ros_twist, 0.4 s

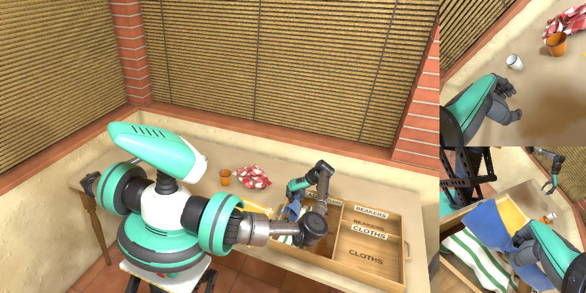R 495 -344 956, 1 0 -100, -22 98 0, 2, tips 17 33 124, 21 52 126, 4 49 126, -13 47 122, -28 49 109. L 497 290 940, 0 0 -100, -100 -2 0, 38, tips 15 -20 124, 21 -73 125, 4 -74 126, -12 -74 121, -28 -76 109. Base. Camera -575 -497 1915, 76 37 -54, 43 -90 -1

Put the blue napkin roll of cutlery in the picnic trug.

right_twist: {linear: {x: 0.000, y: 0.000, z: 0.000}, angular: {x: 0.00, y: 0.00, z: 0.00}}
right_gripper: {position: 0.000}
right_thumb: {thumb_x: 0.000, thumb_y: 0.000, thumb_z: 0.000}
right_index: {index_x: 0.000, index_y: 0.000, index_z: 0.000}
right_middle: {middle_x: 0.000, middle_y: 0.000, middle_z: 0.000}
right_ring: {ring_x: 0.000, ring_y: 0.000, ring_z: 0.000}
right_little: {little_x: 0.000, little_y: 0.000, little_z: 0.000}
left_twist: {linear: {x: 0.000, y: -0.001, z: 0.000}, angular: {x: 0.00, y: 0.00, z: 0.00}}
left_gripper: {position: 0.038}
left_thumb: {thumb_x: 0.000, thumb_y: 0.000, thumb_z: 0.000}
left_index: {index_x: 0.000, index_y: 0.000, index_z: 0.000}
left_middle: {middle_x: 0.000, middle_y: 0.000, middle_z: 0.000}
left_ring: {ring_x: 0.000, ring_y: 0.000, ring_z: 0.000}
left_little: {little_x: 0.000, little_y: 0.000, little_z: 0.000}
cmd_vel: {linear: {x: 0.026, y: -0.249}, angular: {z: 0.008}}
